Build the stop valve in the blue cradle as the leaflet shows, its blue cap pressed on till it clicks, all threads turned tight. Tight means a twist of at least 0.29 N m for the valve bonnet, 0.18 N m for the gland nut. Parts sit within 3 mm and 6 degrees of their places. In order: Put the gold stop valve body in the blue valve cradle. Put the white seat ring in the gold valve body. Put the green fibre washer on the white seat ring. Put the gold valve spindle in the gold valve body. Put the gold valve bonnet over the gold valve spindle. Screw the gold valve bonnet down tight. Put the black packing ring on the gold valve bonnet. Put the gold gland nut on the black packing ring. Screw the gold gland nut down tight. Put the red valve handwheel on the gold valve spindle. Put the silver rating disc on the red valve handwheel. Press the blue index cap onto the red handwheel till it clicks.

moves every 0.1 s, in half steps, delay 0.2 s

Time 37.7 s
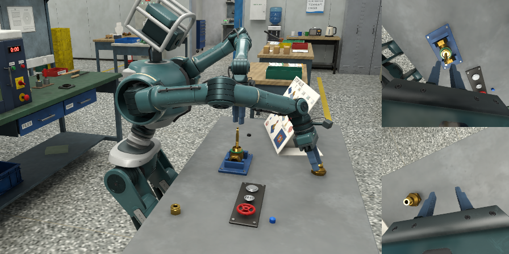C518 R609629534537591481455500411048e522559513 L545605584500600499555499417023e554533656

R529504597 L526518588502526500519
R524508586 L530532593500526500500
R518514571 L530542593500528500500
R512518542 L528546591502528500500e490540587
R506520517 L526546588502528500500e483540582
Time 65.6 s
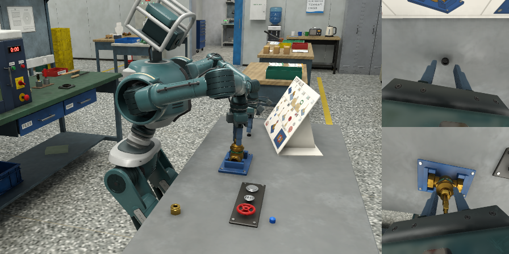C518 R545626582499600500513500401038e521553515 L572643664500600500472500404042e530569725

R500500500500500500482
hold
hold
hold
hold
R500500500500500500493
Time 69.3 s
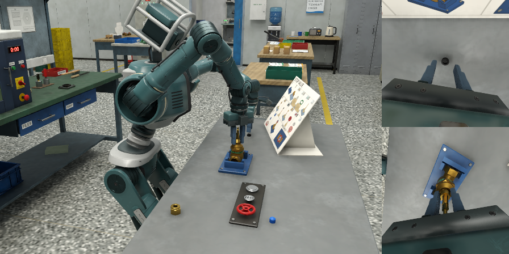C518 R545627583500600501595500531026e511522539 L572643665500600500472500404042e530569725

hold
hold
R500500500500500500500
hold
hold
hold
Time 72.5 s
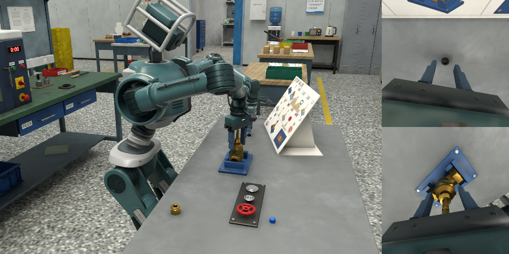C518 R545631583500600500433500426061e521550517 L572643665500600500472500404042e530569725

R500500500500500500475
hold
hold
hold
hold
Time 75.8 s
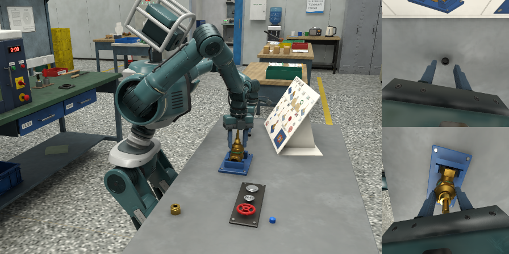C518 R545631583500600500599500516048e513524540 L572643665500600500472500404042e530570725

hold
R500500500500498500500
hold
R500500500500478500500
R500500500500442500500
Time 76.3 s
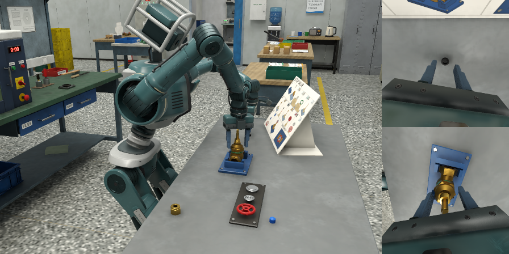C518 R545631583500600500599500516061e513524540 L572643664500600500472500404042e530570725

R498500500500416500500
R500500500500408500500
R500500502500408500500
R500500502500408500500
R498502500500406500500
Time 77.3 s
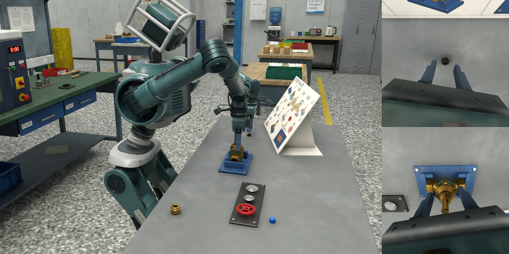C518 R545631583500600500499500600061e518535527 L572643665500600500472500404042e530570725

R500500500500428500500
R500500500500464500500
R500500500
hold
R500500500500502500475
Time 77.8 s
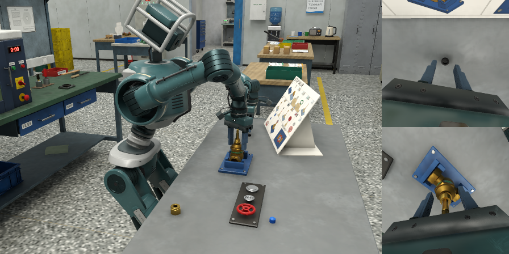C518 R545631583500600500436500577061e519541522 L572643665500600500472500404042e530570725

hold
hold
hold
R500500500
hold
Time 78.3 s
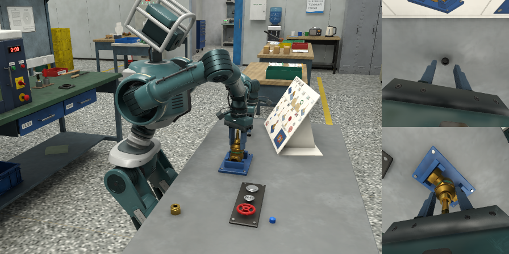C518 R545631583500600501436500577048e519541522 L572643665500600500472500404042e530570725

hold
R500500500500524500500e499490508
R500500500500548500500
R500500500500558500500
R500500500500554500500
R500500500498534500500
hold
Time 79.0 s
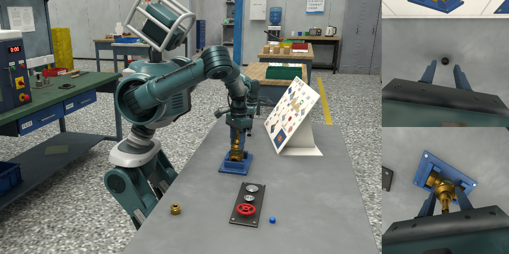C518 R545631583500600501461499592048e519538524 L572643664500600500472500404042e530569725

hold
R498500498500506500513
hold
R500500500
hold
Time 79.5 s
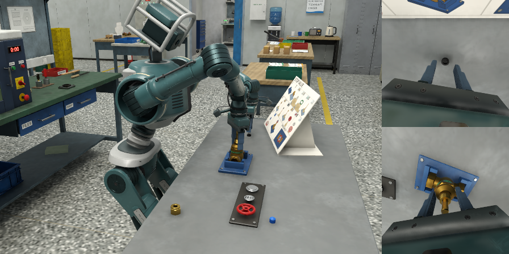C518 R545631583500600500472500596048e518537525 L572643665500600500472500404042e530569725

R502496500 L500504500
R500476500500496500500 L500518500
R500454500500488500500 L500532502e504514499
R497438492500474500500 L500532502
R495432477500460502500 L500524500500500500471
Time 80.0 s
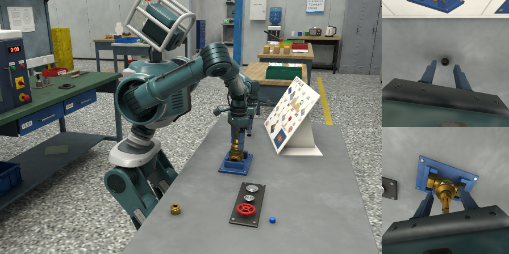C518 R545629583501600500473500596061e518536524 L572645664500600500472500404042e531570724

R486440454502452502500e461486444 L500512498
R479454432502448500495
R475470418500446500500
R474484410500444502500
R472494409500444502500
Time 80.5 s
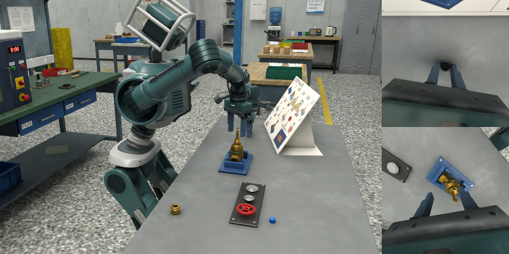C518 R542613573500600501440499580056e508532512 L572650665500600500472500404022e532571724

R470500409500444500500
R468506411500444500500e431528432 L500500500500500500492
R464510412500446502500
R457512415498446502500
R453516419500444500500
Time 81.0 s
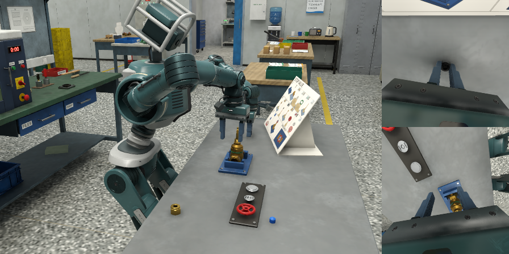C518 R534612549500600501408500540056e491540490 L572650665500600500472500404020e532571724

R450522422500444500500
R446526424500444500500
R443528430500444500500
R441530433500444502500
R438532437498444502500
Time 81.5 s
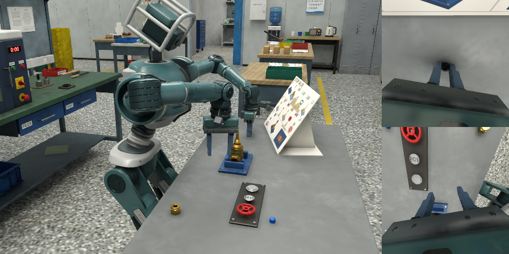C518 R521617527500600501401500489056e467554476 L572650665500600500472500404020e532571724

R436534439500444500500
R436536441500444500500
R436538441500444502500
R436538441500444502500
R438538441500446500500
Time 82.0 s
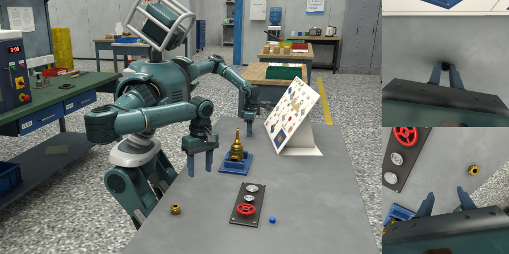C518 R504626510500600500419500441056e438573474 L572650665500600500472500404020e532571724

R445538448500452500500
R455536457500462500500
R473532474498478500500 L500500500
R489526488498492500500
R496516497
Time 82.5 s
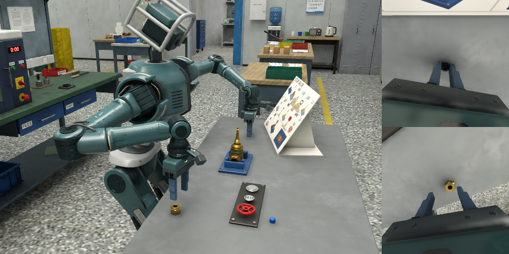C518 R488636496500600501454500411056e415587485 L572650665500600500472500404020e532571724

hold
R500500500
hold
hold
hold
L498480498
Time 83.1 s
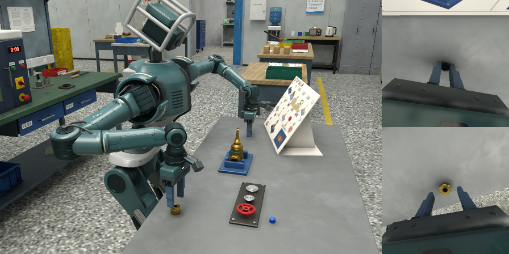C518 R487640494500600500457500410056e413588486 L572650665500600500472500404020e532571724

L497462494
L490450470
L483446445
L478448426
L475452418
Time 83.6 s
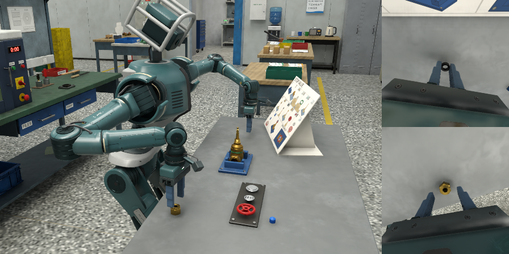C518 R487640494500600500457500410056e413588486 L570642660500600500472500404020e531570724

L473456416500500500500
L472458413
L472460411500500500500e554462431
L474462412e551460424
L474462412e543458423
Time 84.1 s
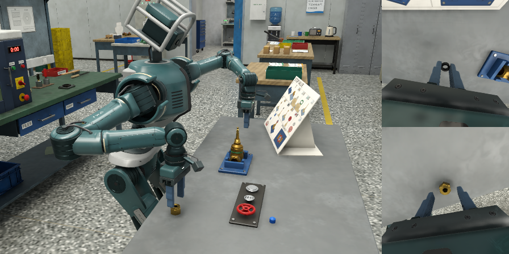C518 R487640494500600500457500410056e413588486 L564630640500600500472500404020e544563712

Re500494498 L472462411e540464419
L472460411e534468418
L474460412500500500500e528468413
L474462412e521468410
L474462412e514470411
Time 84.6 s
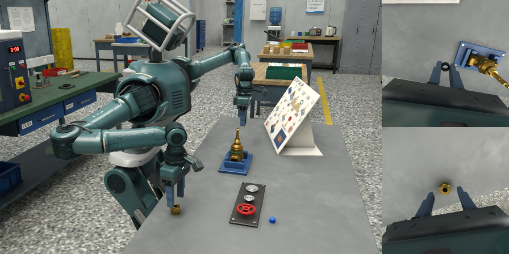C518 R487640494500600500457499410056e413587486 L555619613500600500472500404020e556552690

L474462412e508472410
L474464414
L474472422
L479482434
L488498458
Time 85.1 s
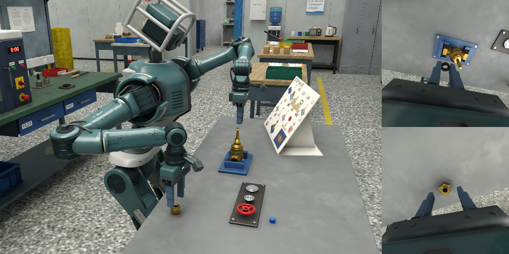C518 R487640494500600500457500410056e413587486 L547609589500600500472500404020e560544665

L495512481
hold
hold
L502500500500500498500
hold
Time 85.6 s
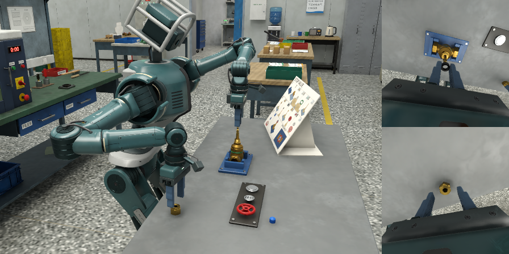C518 R487640494500600500457500410056e413587486 L544609582499600500472500404020e559544655

L500500500
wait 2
L500502500
L502506500
L502510502
L502510502
L500510500
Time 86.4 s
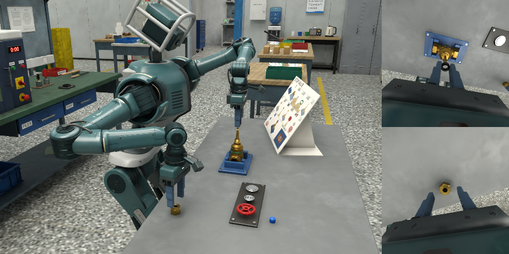C518 R487640494500600500457500410056e413587486 L545609582500600500472500404020e559544655

L500512500
L500512500
L500510500
L500506500
L500504500
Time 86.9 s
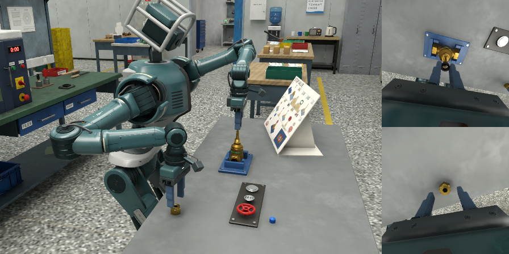C518 R487640494500600500457500410056e413587486 L545612582500600500472500404020e560545654

L500504500
L500506500
L500506500
L500506500
L500508500
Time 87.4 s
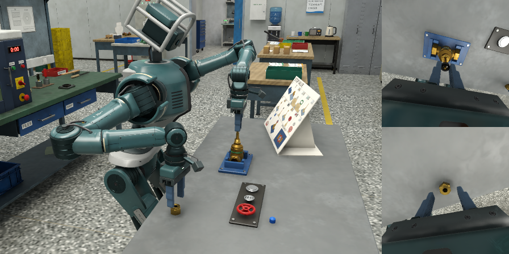C518 R487640494500600500457500410056e413587486 L545614582500600500472500404020e560546654

L500512500
L500510500
L500506500
L500504500
L500504500e498496500
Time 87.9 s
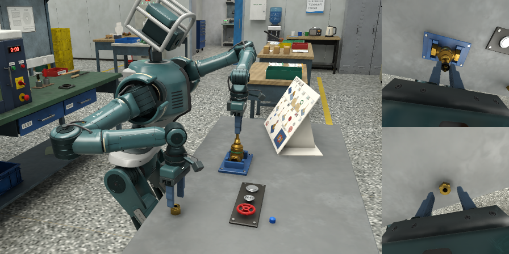C518 R487640494500600500457500410056e413587486 L545616582500600500472500404020e561547654

L500504500e498496500
L500504500e500498500
L500508500
L500510500
L500512500
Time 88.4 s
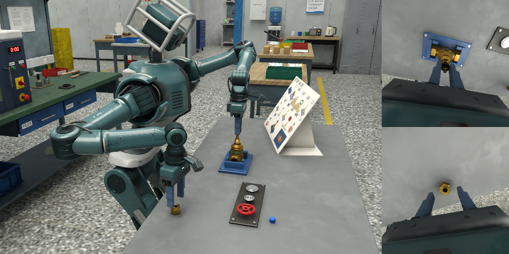C518 R487640494500600500457500410056e413587486 L545617582500600500472500404020e561547654

L500512500
L500512500
L500510500
L500510500
L500512500
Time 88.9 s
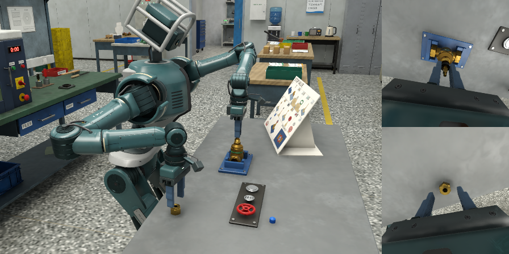C518 R487640494500600500457500410056e413587486 L545620582500600500472500404020e561548653

L500512500
hold
hold
L500500500500500500512
hold
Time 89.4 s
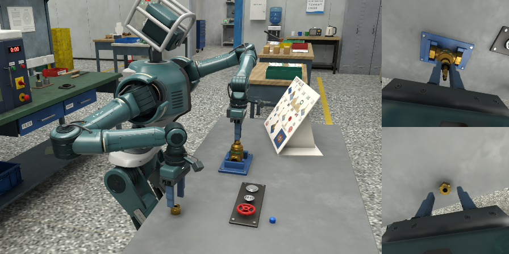C518 R487640494500600500457500410056e413587486 L545623582500600500472500404020e562550653

hold
hold
hold
R500510502 L500482500
R498524502500502500500 L500458500
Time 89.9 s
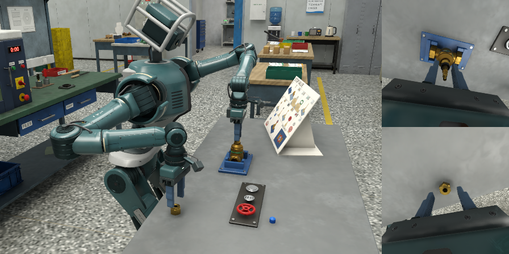C518 R487640494500600500457500410056e413587486 L545623582500600500472500404032e562550653

R498532502500504500500 L501432504
R498534502 L502414512
R498526500500502500500 L506426533e486466542
R498518500500502500468 L509452554e490478561
R500510500500500500500 L514478577e493496582
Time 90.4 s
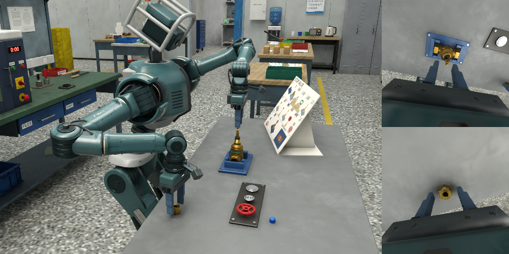C518 R487647494500600500455500411056e413586486 L545607584500600500472500404032e560544656

L517496595500502502500e490510600
L520506604e483518609
Re502494498 L520506606e475522610
L518504605e469528607
L518506605e461534606
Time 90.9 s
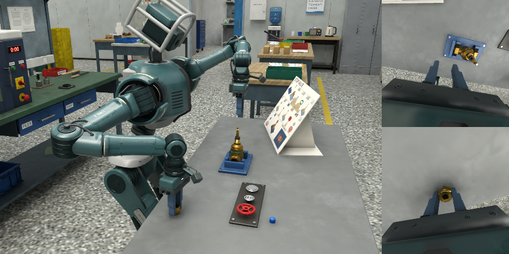C518 R487649494500600500455500411030e413586486 L550604607500600499471499404032e556543680

R502500500500500500493 L520508606e452536600
R500500500500500500504 L520506606e444540595
R500498500 L517504597e442538585
L517504583500500500500
L514504562
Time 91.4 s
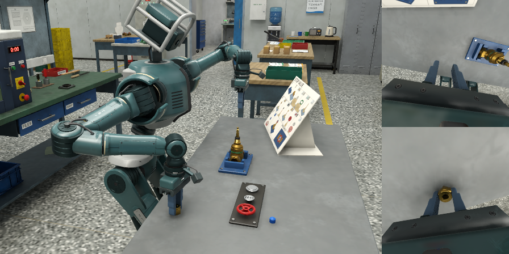C518 R487649494500600500455500411030e413585485 L556605636500600499471500404032e545553708

L508504542
L505502523
hold
hold
hold
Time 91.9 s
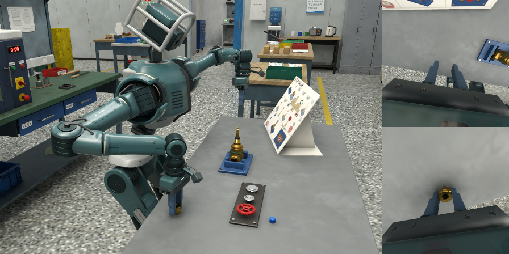C518 R487648494500600500455500411030e413585485 L558606649500600500471500404032e535560720

hold
R502480500
R505460505500496500500
R521446521500490500500
R539438536500484500500
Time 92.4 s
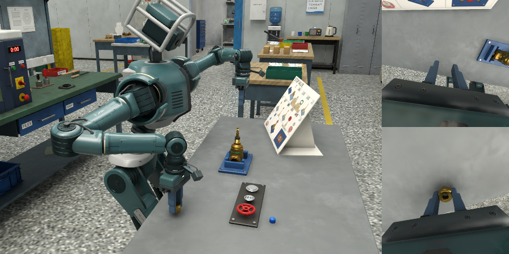C518 R487645494500600500455500411030e413585485 L558606649500600500471500404032e535560720

R554436548500480500500
R561438555500478500500
R562442559500478500500
R562444559502478500500
R564444559502478500500
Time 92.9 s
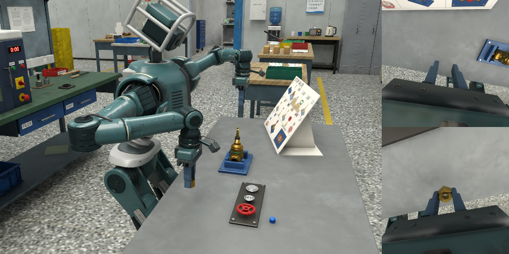C518 R498631504500600499469499405030e428578477 L558606649500600500471500404032e535560720

R566446560500478500500e608434493
R564448561500478498500e602430506
R562448563500478498500
R561454569502478500500
R558460575502478500500
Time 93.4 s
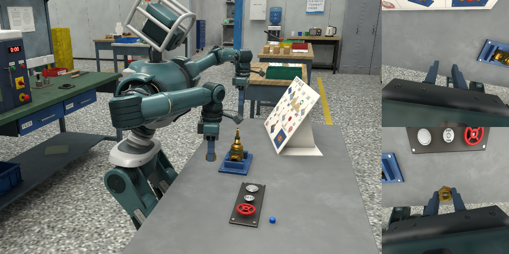C518 R517614522500600499492499400030e458562473 L558606649500600500471500404032e535560720

R556466580500478500500
R551470584500478498500e588454549
R546478589500478498500e585458556
R540484592500478498500e583470560
R535492596502478500500e580480564
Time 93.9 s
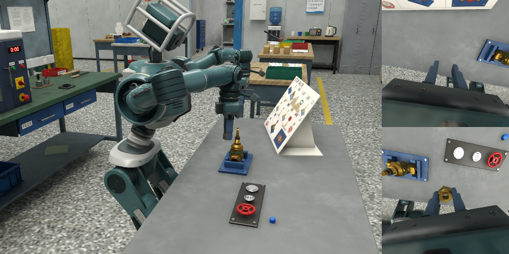C518 R532604544500600499513499401030e485548483 L558606649500600500471500404032e535560720

R533498595502478500500e575482571
R531500597500478500500e570486574
R529502595500480498500e564492576
R525506584502482498500e553498568
R521510569502486498500e541502556
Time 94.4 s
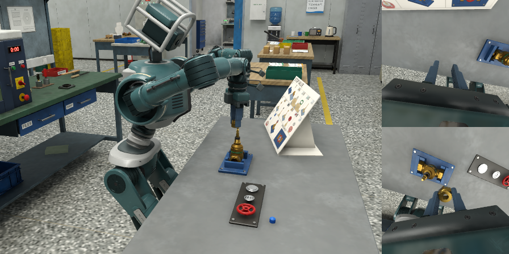C518 R541603570499600499533499406030e506542502 L558606649500600500471500404032e535560720

R512516542500492500500
R505518519
R501512504
hold
hold
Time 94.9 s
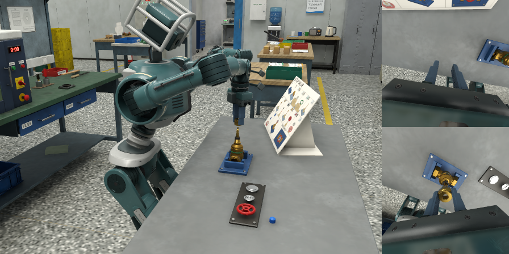C518 R545606583500600499541499409030e517542515 L558606649500600500471500404032e535560720

R500500500
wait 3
R498502500
R498506498
R498508498
R498510500
R500510500
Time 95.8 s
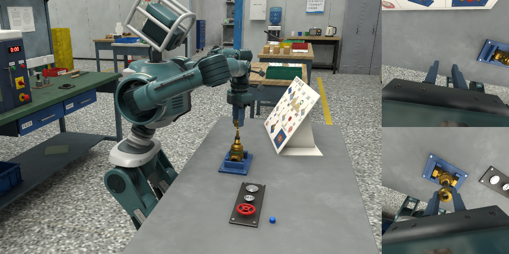C518 R545608582500600499541500409030e517543515 L558606649500600500471500404032e535560720

R500510500
R500510500
R500512500
R500512500
R500510500
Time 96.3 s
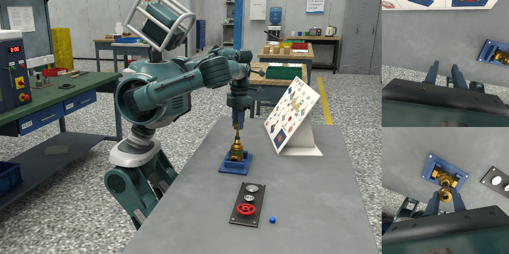C518 R545610582500600499541499409030e517544514 L558606649500600500471500404032e535560720

R500510500
R500512500
R500512500
R498510500
R498510500
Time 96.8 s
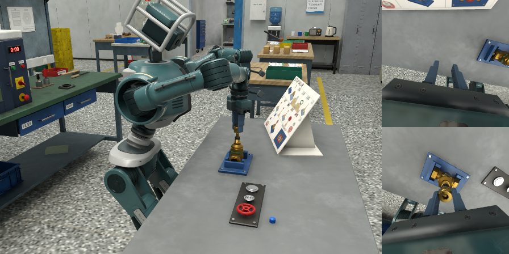C518 R545614582500600499541500409030e518546514 L558606649500600500471500404032e535560720

R500510500
R500512500
R500512500
R500510500
R500510500
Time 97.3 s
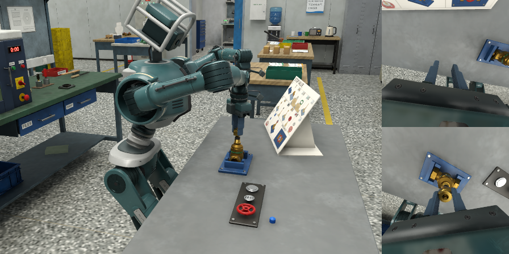C518 R545616582500600499541500409030e519547514 L558606649500600500471500404032e535560720

R500512500
R500512500
R500510500
R500510500
R500512500
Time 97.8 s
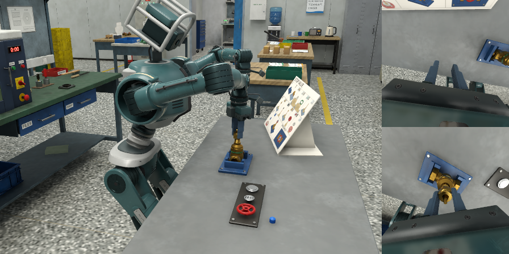C518 R545620582500600499541500409030e519549515 L558606649500600500471500404032e535560720

R500512500
R500510500e500498502
R500500500
hold
hold
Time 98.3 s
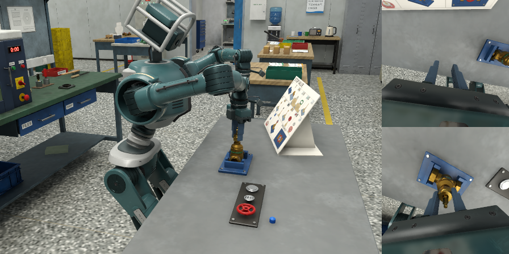C518 R545622583500600499541500409030e520550515 L558606649500600500471500404032e535560720

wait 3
R500500500500506500500
R500500500500542498500
R500500500500582498500
R500500498500600500500
R500500498498602500500
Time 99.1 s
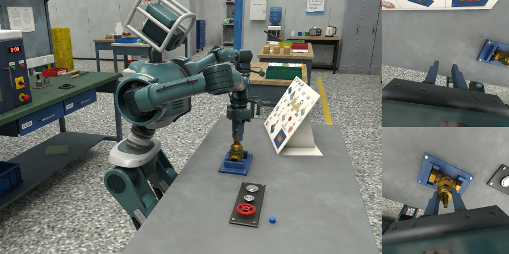C518 R545622583500600500528500404030e520549515 L558606649500600500471500404032e535560720

R500500498498602500500
R500500498498602500500e495476509
R500500498498604500500
R500500498496604499500
R500500498496602499500
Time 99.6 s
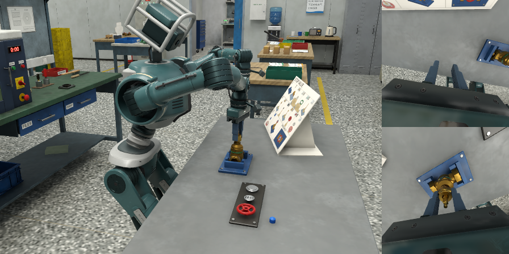C518 R545622583499600501439500421030e519545516 L558606649500600500471500404032e535560720

R500500498496602499500e494470517
R500500498498604500500
R500500498498604500500e491468521
R500500498498602502500
R500500498498602502500
